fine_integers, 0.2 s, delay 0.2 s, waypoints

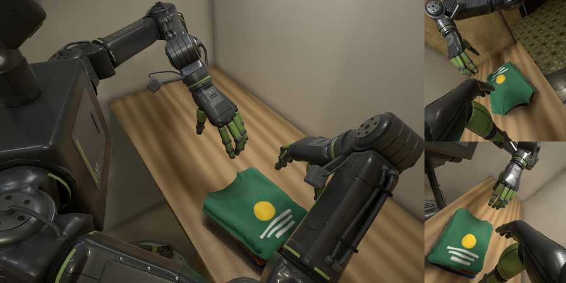R 497 -130 197, 0 3 -100, -33 94 3, 96, tips 15 -13 123, 21 106 124, 4 106 125, -13 107 121, -28 103 103. L 358 44 187, 1 2 -100, -57 82 1, 96, tips 15 12 123, 21 -106 124, 4 -106 125, -13 -106 122, -28 -104 102. Base. Camera 275 -462 661, 11 73 -68, 98 -19 -5
49696,-13026,19717,-5179,30908,455,9600,1508,-1265,12281,2116,10576,12420,410,10624,12522,-1277,10662,12126,-2753,10270,10315,35791,4376,18651,-9260,29908,224,9600,1496,1203,12306,2140,-10609,12409,372,-10616,12528,-1250,-10642,12169,-2776,-10440,10217,0,0,0

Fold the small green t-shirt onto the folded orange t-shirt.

48763,-12852,19942,-4274,31043,173,9600,1505,-1267,12279,2110,10552,12447,416,10644,12520,-1270,10596,12139,-2778,10416,10226,34260,9610,18871,-8978,30065,511,9600,1489,1210,12325,2133,-10612,12432,377,-10635,12526,-1240,-10593,12186,-2760,-10381,10264,-11,45,3
